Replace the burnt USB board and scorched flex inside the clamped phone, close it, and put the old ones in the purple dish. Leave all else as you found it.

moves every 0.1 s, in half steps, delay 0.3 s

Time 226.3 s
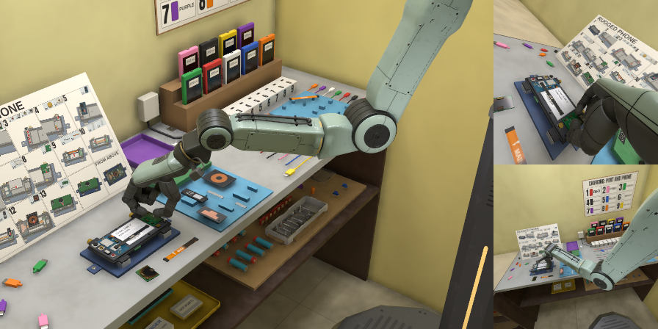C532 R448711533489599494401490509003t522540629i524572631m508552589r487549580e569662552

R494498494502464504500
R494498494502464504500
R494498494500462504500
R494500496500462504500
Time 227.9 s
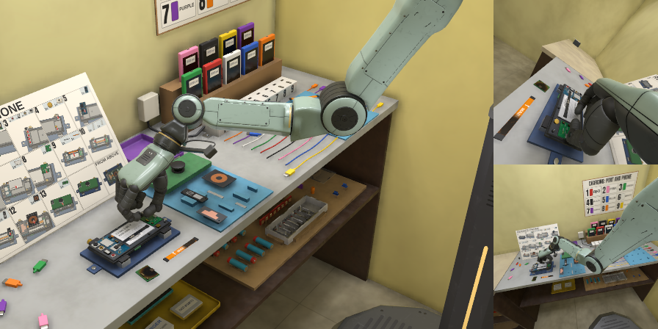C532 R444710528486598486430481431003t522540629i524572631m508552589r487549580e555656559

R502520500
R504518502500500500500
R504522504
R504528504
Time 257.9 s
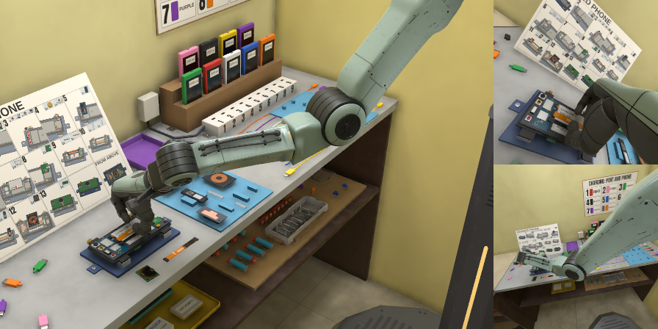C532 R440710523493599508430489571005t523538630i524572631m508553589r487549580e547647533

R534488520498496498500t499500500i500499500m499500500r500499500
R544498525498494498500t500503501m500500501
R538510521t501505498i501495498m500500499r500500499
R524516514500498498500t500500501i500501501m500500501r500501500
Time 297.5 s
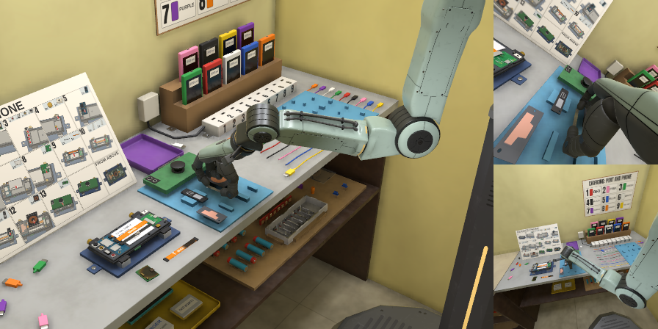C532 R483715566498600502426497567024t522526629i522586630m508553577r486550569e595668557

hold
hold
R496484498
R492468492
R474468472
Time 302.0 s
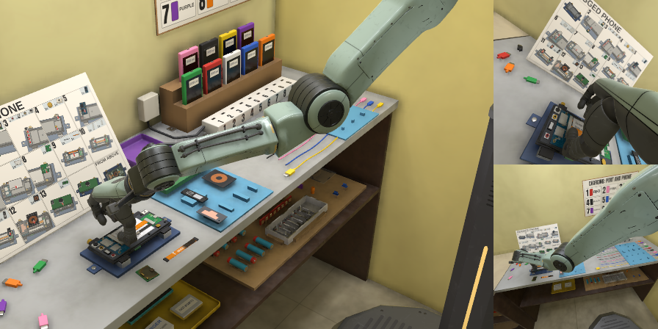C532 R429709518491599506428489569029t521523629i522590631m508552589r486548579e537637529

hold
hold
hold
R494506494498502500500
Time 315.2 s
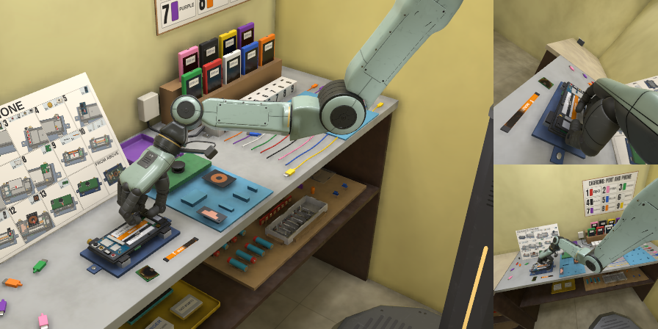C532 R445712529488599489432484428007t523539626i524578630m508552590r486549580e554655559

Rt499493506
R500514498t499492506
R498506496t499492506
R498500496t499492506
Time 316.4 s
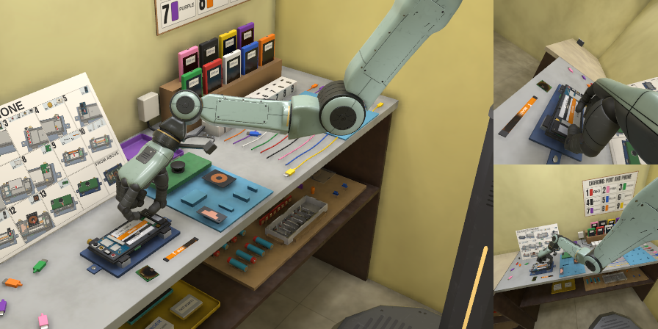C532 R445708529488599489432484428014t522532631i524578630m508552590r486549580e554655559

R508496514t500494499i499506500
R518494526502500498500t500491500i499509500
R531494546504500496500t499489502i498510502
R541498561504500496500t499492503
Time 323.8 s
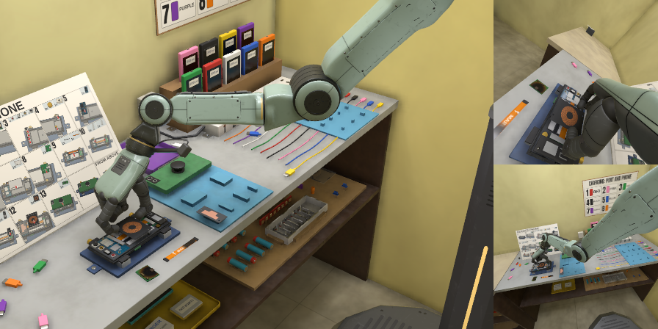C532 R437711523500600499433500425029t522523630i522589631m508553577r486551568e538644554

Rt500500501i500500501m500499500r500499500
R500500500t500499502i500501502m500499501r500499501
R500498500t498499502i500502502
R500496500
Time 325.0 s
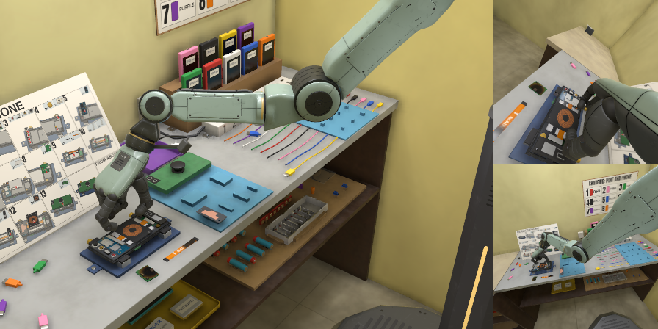C532 R436705523500600500433500426032t521521633i521592634m508552583r486549574e539645554

Rm500500501r500500501
R504498502t501502497i501499497m500500501r500500501
R520500506t501505496i501495496
R538504513t501508497i501492497
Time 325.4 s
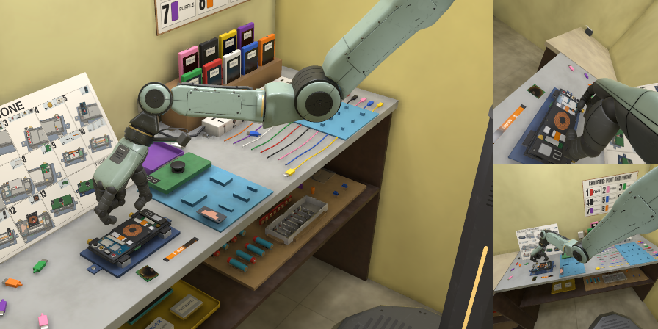C532 R436704523500600500433500426032t521521633i521592634m508553589r486548579e539645554

R558506523498500500500t500509499i500496499
R576506529498498500500i500496500
R590508533498498500500t500498501i500499500
R596508537t500500498i501491498m500500498r500500498
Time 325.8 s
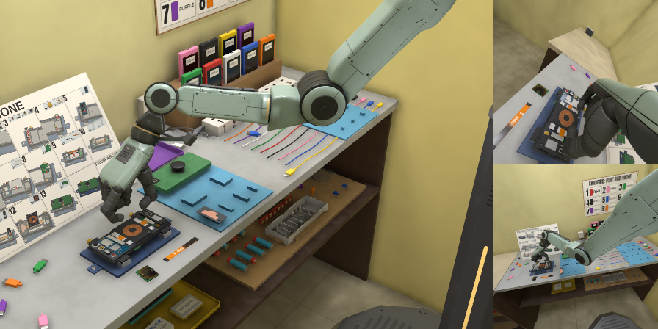C532 R442704525500600500433500426023t522527629i522586630m508553590r486548580e547651556

R598508537t500497499i500499500m500499500r501500500
R596510537498498498500t500502499i500499500m500500501r500500501
R588516535t501507499i501495499m500500499r500500499
R578522531t501515496i502486495m500500496r500500496
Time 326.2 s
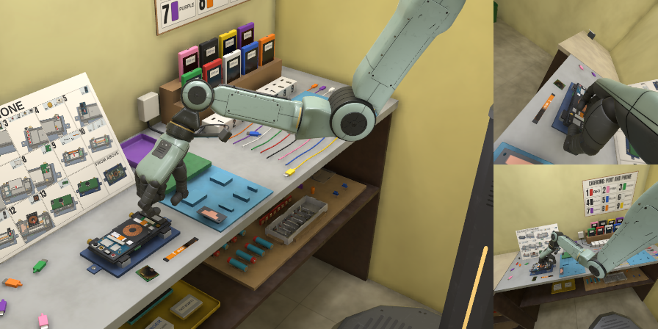C532 R463705533499600499433498426018t522529629i523580630m508553589r486548579e567662559

R552528519t500500501i500501501m500500501r500500501
R526530508500498498500m500500502r500500502
R508522504
hold
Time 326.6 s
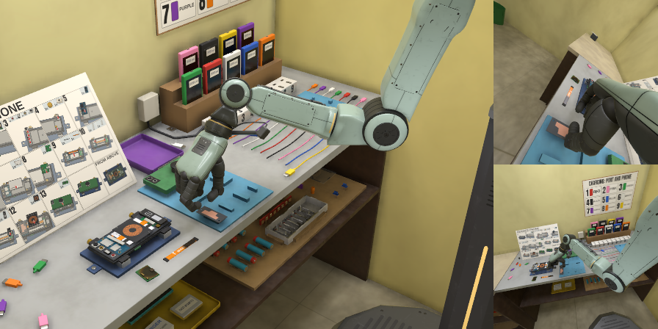C532 R481709540499600497434497425004t523539626i524572627m508552587r487548577e583666560

Rt500499500
hold
R500500500
R500506500502502502500
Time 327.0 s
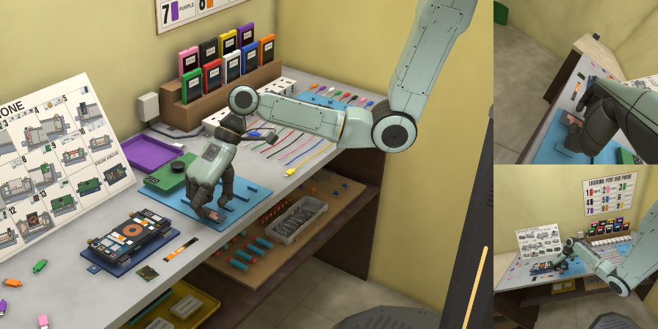C532 R483713541500600497434498424016t522532629i523581631m508552589r487548580e584666560

R500514500502504504500
R502514500
R502512500
R500510500
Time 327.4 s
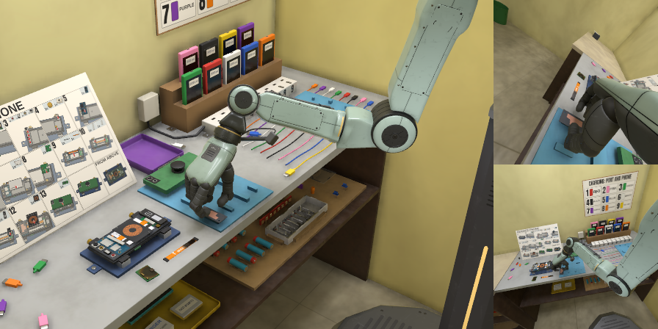C532 R483713541499600498434498425016t522531629i523581631m508552589r487548580e585667560

R500510500
hold
hold
Rt500502500i500498500
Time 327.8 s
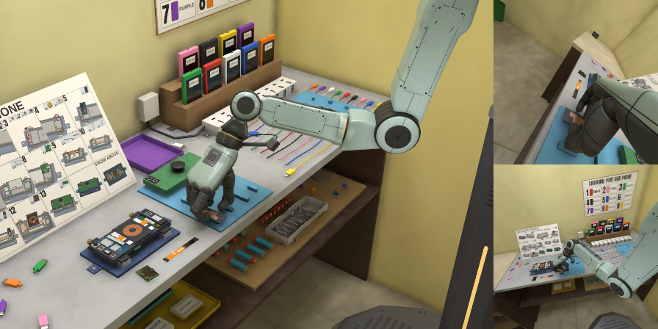C532 R483716541498600498433497426016t522531629i523581631m508552589r487548580e586667560

Rt500505500i500495500
Ri500495500
Ri501495500
Rt500500499i500497499
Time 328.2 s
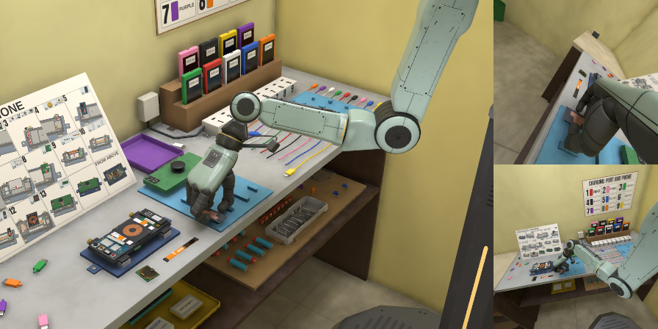C532 R483716541498600498433497426013t522533629i523579631m508552589r487548580e586667560

R500502500t501503498i501495497m500500497r500500497
Rt501507497i501493496m500500496r500500496
hold
Rt500509497i501492497m500500496r500500497
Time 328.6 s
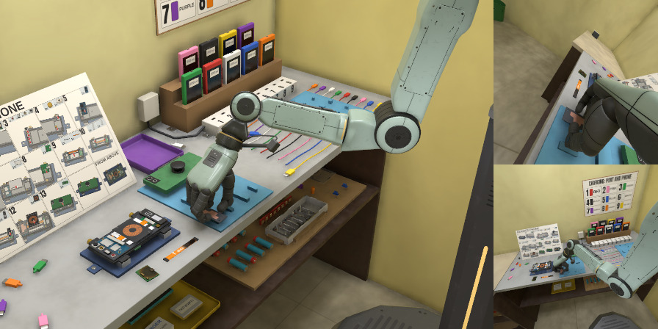C532 R483716541498600498433497426013t522533629i523578632m508552589r487548580e586667560

Rm500500496r500500497
Rm500500496r500500497
R500496500m500500496r500500497
R500490500m500500496r500501497
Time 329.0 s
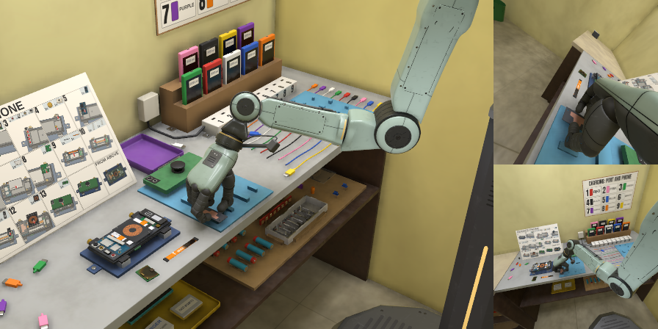C532 R483716541498600498433497426013t522533629i523577631m508552583r487549574e586667560

R500484500
R500482500m500501497r500501497
R500480500
R500478500
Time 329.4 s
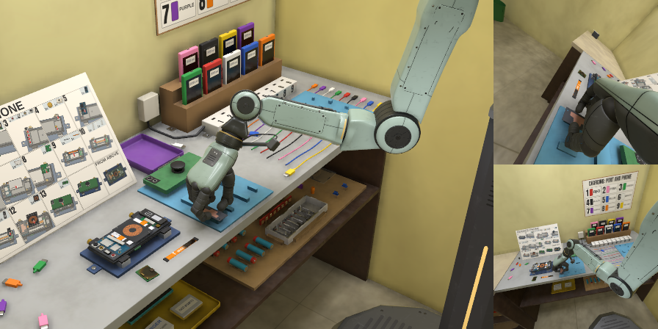C532 R483714541498600498433497426013t522533629i523577631m508553578r487549571e586667560

Rt501508496m500501499r500502499
R500496500
hold
hold
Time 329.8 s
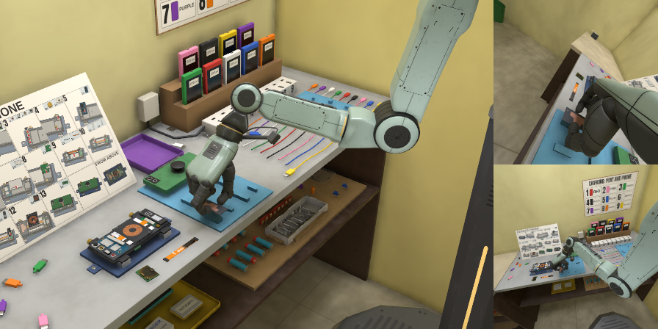C532 R483711541498600498433497426013t522533629i523577631m508554576r487550568e586667560

R490490494
R476480484
R452484471
R431492457
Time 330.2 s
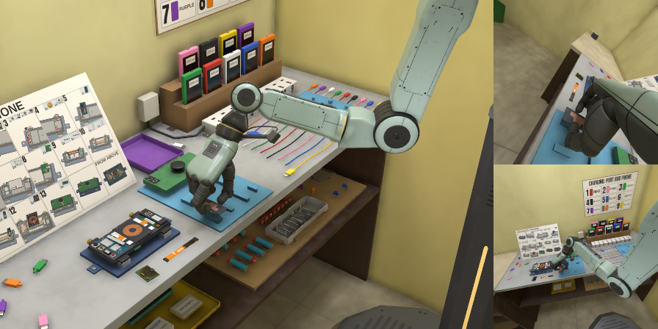C532 R483710540498600498433497426013t522533629i523578631m508554576r487552568e585667560

R421496449
R415498447500502502500
R413498445
R413498445
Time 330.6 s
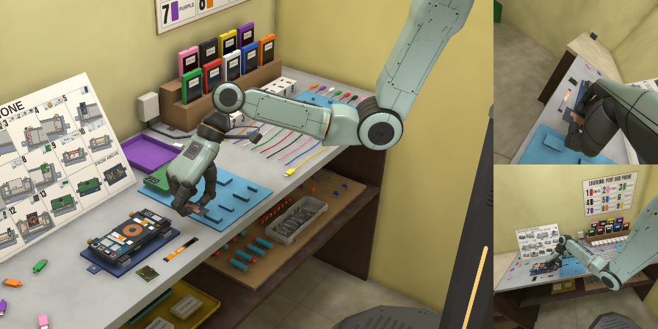C532 R469707531498600499433498426013t522533629i523578631m508554576r487552568e571663558

R413498445
R413498445500500504500
R419500449
R429504457
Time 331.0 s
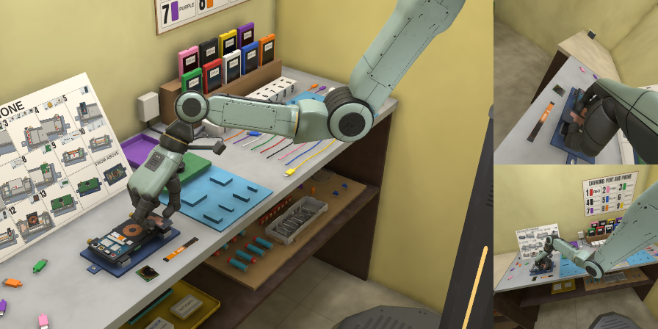C532 R449707519498600499433498426013t522533629i523578631m508554576r487552568e552654553

R450510469
R468514480
R486510490
hold
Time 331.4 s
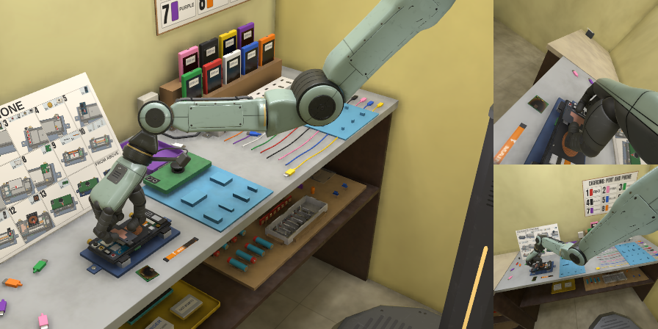C532 R434709510498600499433498426013t522533629i523578631m508554576r487552568e536642548

hold
hold
R500506502
R498510502500498500500
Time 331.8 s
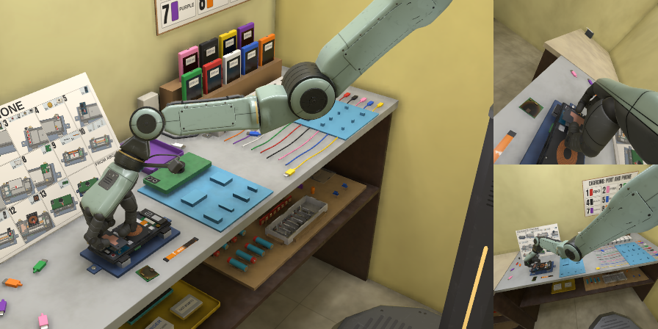C532 R432710508497600499433497426013t522533629i523578631m508554576r487552568e534640547

R498510502
R500508500500498500500t500506498i501493497
Rt500502499i500498499
Rt500499500i500501501
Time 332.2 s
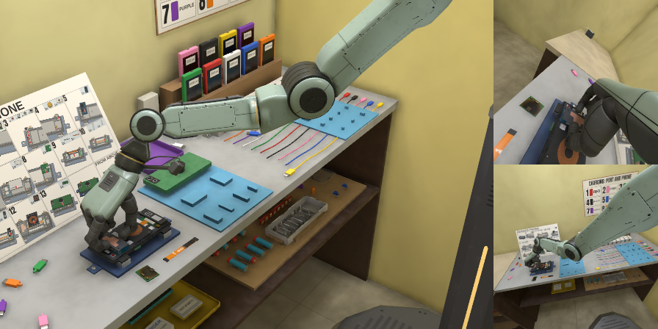C532 R431711509497600499433497425013t522533629i523578631m508554576r487552568e533639548

Ri500502501
Rt500498500
Ri499502500
Rt500497500i499503499
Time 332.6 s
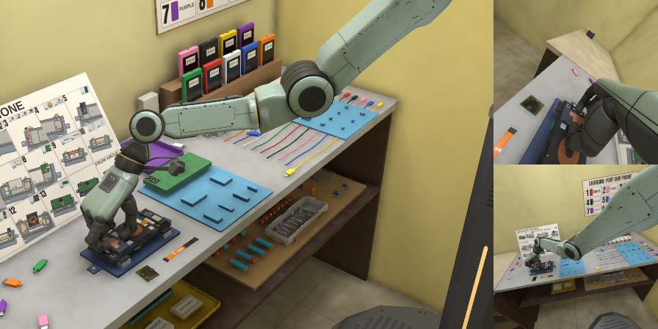C532 R432712509497600499434497425014t522533629i523577631m508554576r487552568e533639548

Rt500499500i499503499m500499505r500498505
Ri500502499m500500507r500499506
Rm500500507r500499506
R500498500m500500507r500499506
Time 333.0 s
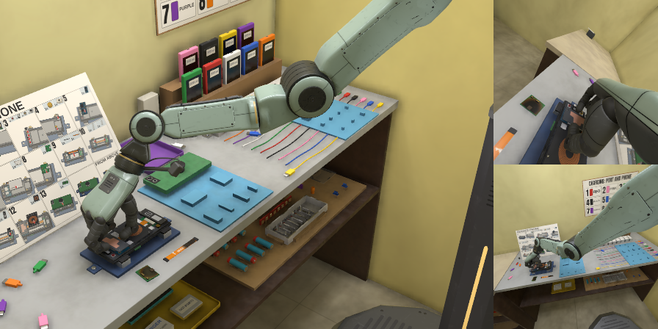C532 R432712509497600499434497425018t522530629i523581631m508554577r487551569e533639548

R500492500m500499506r500498505
R498486500m500499505r500499504
R490486494494502504500
R478488486488504508500r500500501
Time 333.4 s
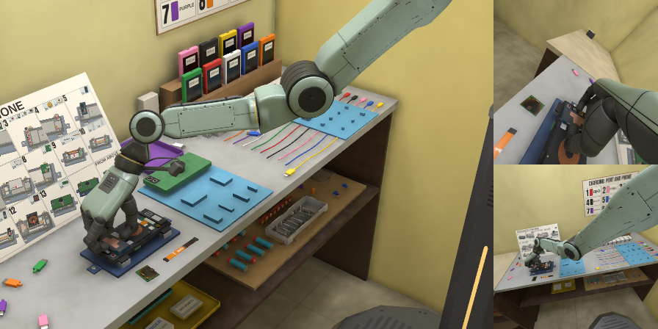C532 R432711509497600499434497425018t522531629i523582630m508553587r487549577e533639548

R474492482488506510500
R476492484488506510500
R486496490492502506500
R496498498
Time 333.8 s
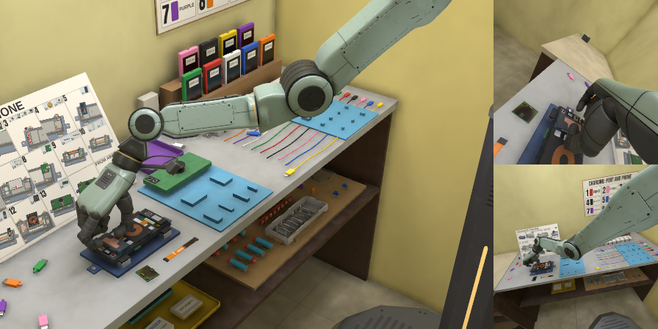C532 R427709506492599493432489427017t522531629i523582630m508553589r487549579e532638547

hold
hold
R500510500
R500518498
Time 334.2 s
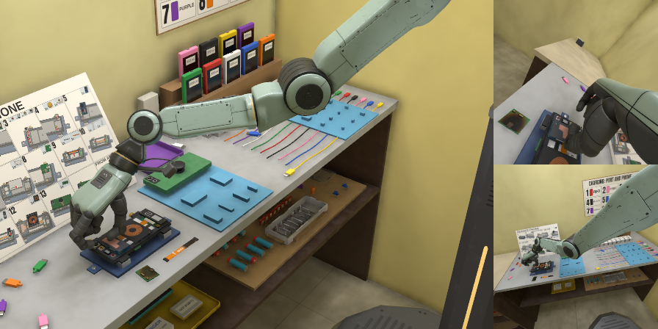C532 R426708504489599489432485428017t522531629i523582630m508553589r487549579e532638548

R502520500
R504518502498500500500
R506524504
R506528504
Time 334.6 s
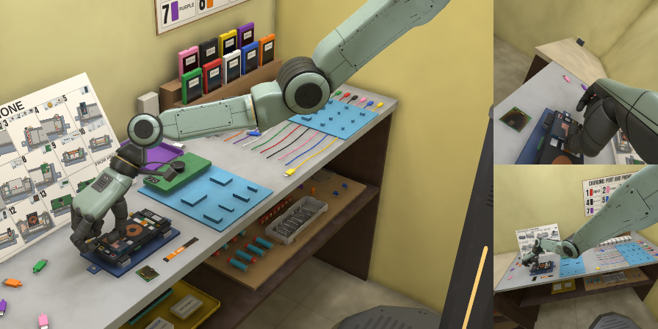C532 R425711504489599489432485428017t522531628i523582630m508553589r487549579e531636547

R504528502
Rt500497504
hold
Rt499496505
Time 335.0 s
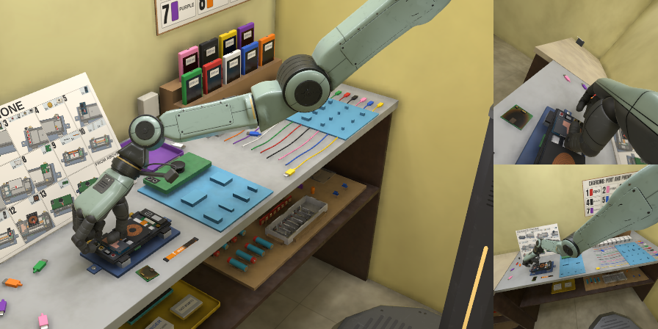C532 R426712505489599489432484429015t523533626i523582630m508553589r487549579e530636548

R502518498
R500510496t499495505
R500504496t499495505
R500498496
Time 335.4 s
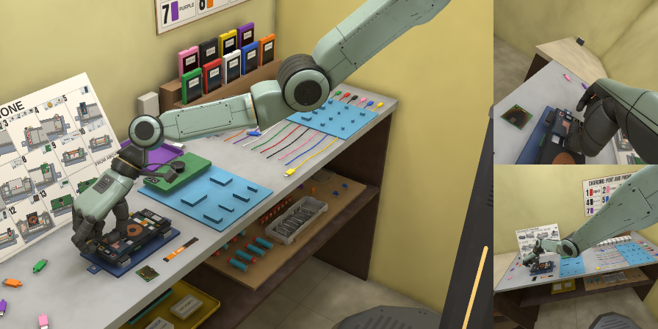C532 R426711505489599489432485429015t523533627i523582630m508553589r487549579e530636547

R502490498t499497503
R502482500
R502470502t500501499
R500464502t500503497
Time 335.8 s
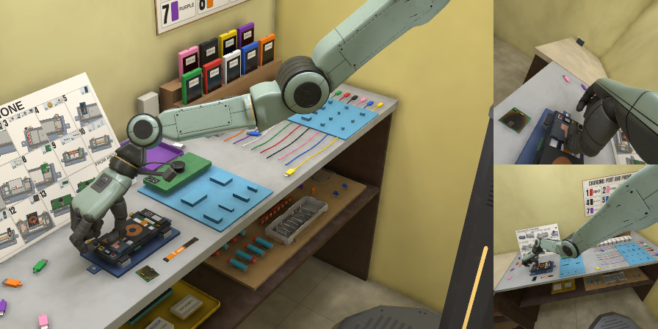C532 R425710504489599489432485428019t522529632i523582630m508553589r487549579e531637547

R500464500
R500468500
R500480500
hold
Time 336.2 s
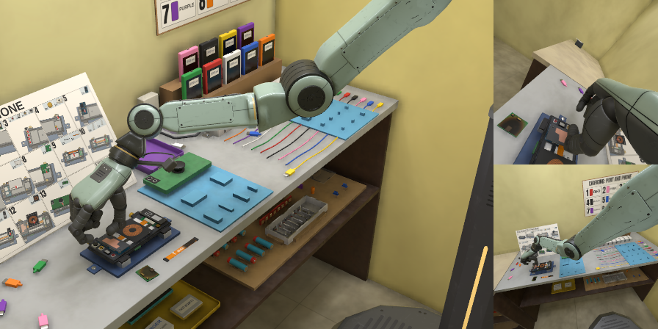C532 R426702504489599489432484429018t522530630i523582630m508553589r487549579e533639548

hold
hold
Rt501500501i500501502m500500501
Rt501494509i499510512m499501514r500499506
Rt501478518i500526519m498517540r499503531
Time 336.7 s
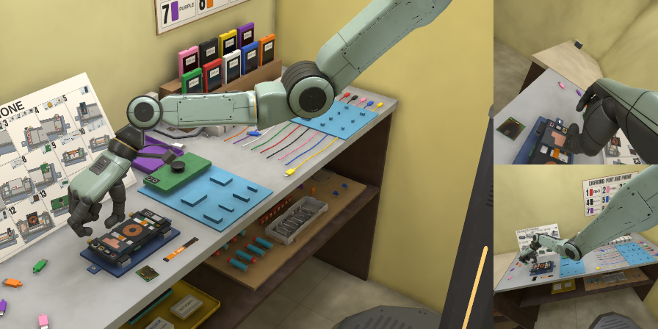C532 R426700504489599489432484428018t522531629i523582630m508553589r487549579e534639548

Rt499468518i502535515m497543554r497526557
Rt500464508i505528506m498568542r495569557
Rt497478500i504512500m499548519r497567533
Rt497489498i503506499m500527502r500549507
Rm500512500r502520498
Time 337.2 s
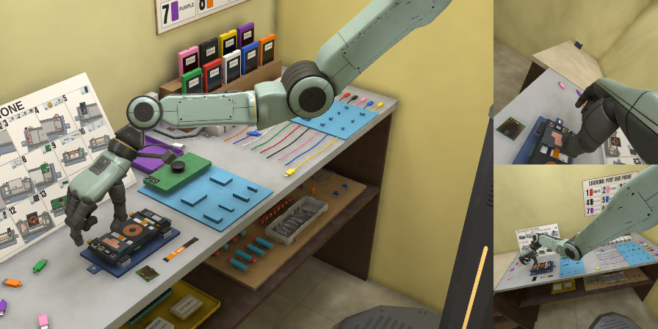C532 R426700504489599489432484428075t522504649i523615650m505580641r485561627e533639548

Rr501509498
hold
R504500506500502500500t500507501i500498501m500495500r500498500
R510500522502508500500t500511501i500494501m500490500r500494500
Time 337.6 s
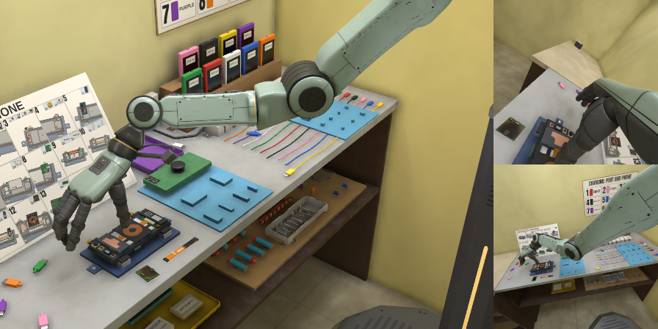C532 R426700504489599489432484428115t519487647i527625649m505623650r484624646e534639548

R519500544502516498500t500512501i500491501m500488500r500491500
R527500566502524496500t500511500i500490500m500489500r500490500
R533502582502526494500t500511500i500490500m500490500r500489500
R537504590502526494500t500511500i500490500m500490500r500489500
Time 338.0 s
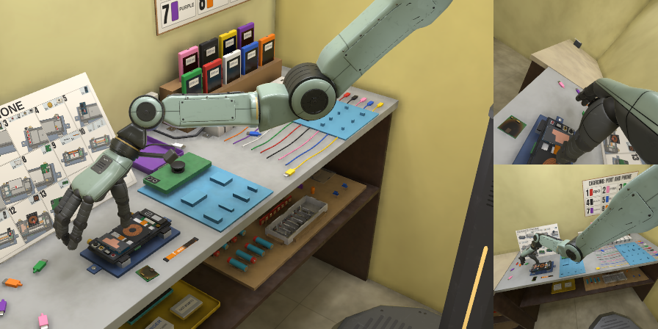C532 R427700506489599489430485430108t519494649i527622650m505620650r484623645e536641549

R537502596502528494500t500511500i500490500m500489500r500489500
R537502596502528494500t500511500i500490500m500489500r500489500
R539502595502528494500t500510500i500490500m500489500r500489500
R539504595502528494500t500502500i500489500m500495500r500489500
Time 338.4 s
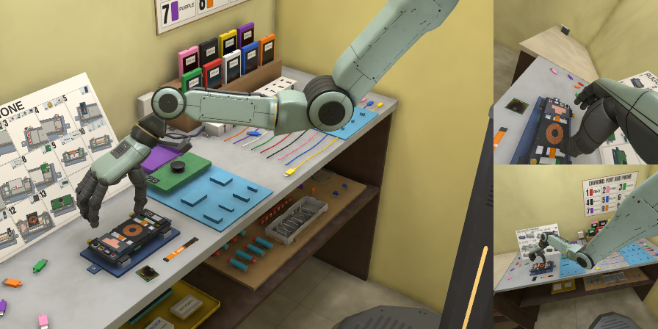C532 R435700526491599493416488447077t519509649i527607650m505604650r484607645e550653556

R537502598504526494500t500501500i500496500m500495500r500495500
R537502598504526494500t500502500i500496500m500498500r500496500
R537502598504528494500
R539504595504528494500t500502500i500497500m500499500
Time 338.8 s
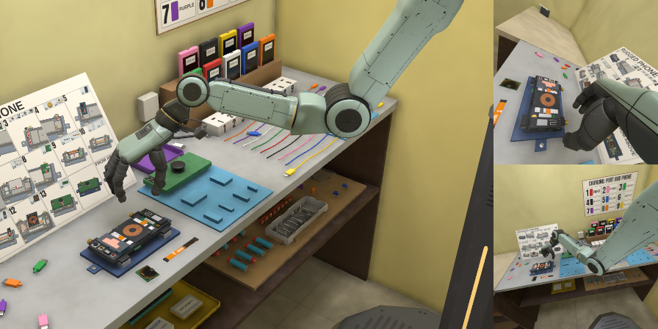C532 R443701548493600495406492467056t519518649i527594650m505593650r484594645e560658561

R537502594502528494500t501509499i500493499m500497499
R535502588502528494500t500501500i500499500m500499500
R529502576504524494500m500501500
R521502556504516496500i500503500
